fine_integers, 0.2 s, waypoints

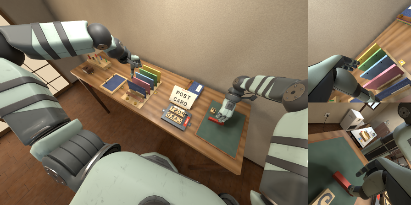R 473 -225 69, -1 0 -100, -99 13 1, 15, tips 13 19 104, 13 57 105, 5 36 62, -8 34 55. L 508 291 205, 0 0 -100, -100 0 0, 81, tips 13 10 103, 18 -89 104, 3 -89 105, -11 -90 102. Base. Camera 119 27 591, 50 20 -84, 37 -93 0
47331,-22485,6868,20707,-23538,-62,1513,1256,1893,10408,1254,5711,10526,510,3621,6217,-817,3393,5513,50762,29050,20514,22202,-22194,-1,8060,1261,1029,10332,1773,-8900,10427,337,-8949,10526,-1055,-9013,10209,0,0,0

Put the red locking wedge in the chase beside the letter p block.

47358,-22461,6616,20703,-23541,-64,1506,1261,1979,10401,1254,5879,10527,475,3704,6275,-816,3397,5519,50792,29028,20504,22211,-22201,-3,8060,1261,1029,10332,1773,-8900,10427,337,-8949,10526,-1055,-9013,10209,8,14,4
